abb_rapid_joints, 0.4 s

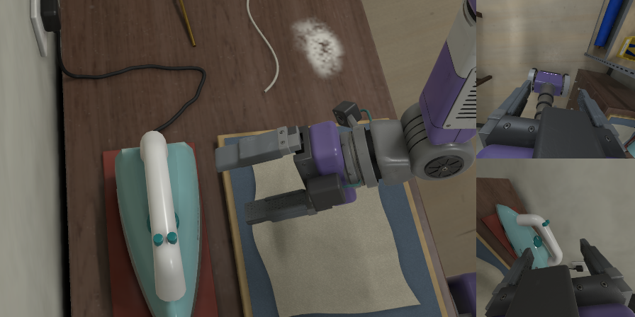R joints 84 18 -2 138 8 -67 -81, 40 -663 196, -5 -94 -34, -19 -33 93, 94. L joints -35 40 -10 90 -13 59 35, 457 -22 245, 0 0 -100, 0 -100 0, 94. Torso joints 308. Camera 483 -757 984, -52 10 -85, 14 99 3
T_ROB_R: MoveAbsJ [83.7,18.3,-2.1,138.3,7.9,-66.7,-81.4], vmax, fine, tool0;
T_ROB_R: g_MoveTo 94.0;
T_ROB_L: MoveAbsJ [-34.9,40.5,-9.8,90.5,-13.3,59.4,34.7], vmax, fine, tool0;
T_ROB_L: g_MoveTo 94.0;
Set_torso [307.5];

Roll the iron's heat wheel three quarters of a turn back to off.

Stop;
